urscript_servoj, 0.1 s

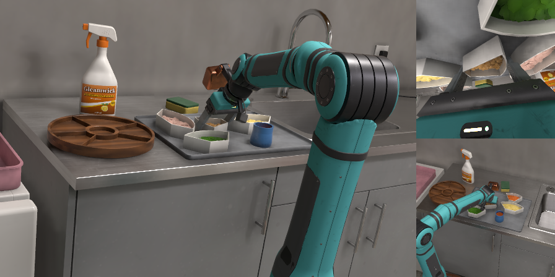R joints 3 -13 118 17 44 -31, 637 12 36, 54 17 -83, -31 95 0, 84. Camera -862 567 511, 89 -33 -31, -30 -95 14
servoj([0.0591, -0.2210, 2.0535, 0.3008, 0.7647, -0.5399])
rq_move(61)

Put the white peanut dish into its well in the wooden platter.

servoj([0.0592, -0.2244, 2.0408, 0.2958, 0.7802, -0.5327])
rq_move(86)
